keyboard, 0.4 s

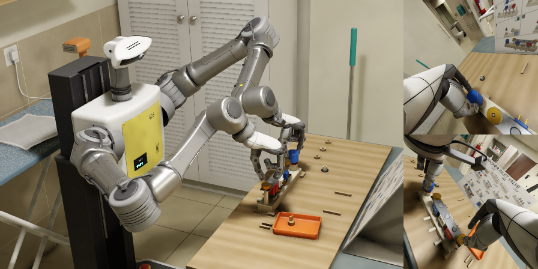R 144 823 1492, 4 100 0, 100 -4 1, 10, tips 15 31 134, 17 68 136, 7 47 80, -11 43 71. L 235 855 1688, 3 100 2, -82 4 -57, 17, tips 15 -27 134, 17 -72 135, 7 -48 68, -12 -47 60. Base. Camera 954, -2 42 91, 100 6 0

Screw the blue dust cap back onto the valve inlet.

R> x10 thumb 1 5 0 index 1 -4 0 L> f1 x15
